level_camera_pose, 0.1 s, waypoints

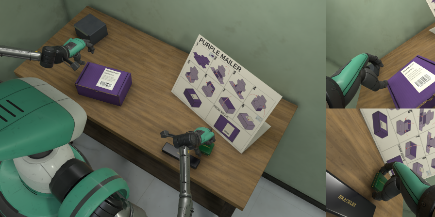R 161 1286 649, 28 95 -13, 45 -1 89, 65, tips 15 8 125, 23 88 125, 6 88 125, -10 40 65, -21 39 59. L -323 1119 986, 18 94 29, -48 34 -81, 44, tips 15 -17 125, 24 -76 125, 7 -76 126, -10 -40 66, -21 -39 59. Base. Camera 2103, 0 84 54, 100 0 0
R540822412528595487545499589065t500500500i500500500m500500500r500500500l500500500 L419780496518594529452534419044t500500500i500500500m500500500r500500500l500500500 B500500500

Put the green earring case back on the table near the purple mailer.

R541822412528595487545499589046t500514500i500491500m500492500r500500497l500500499
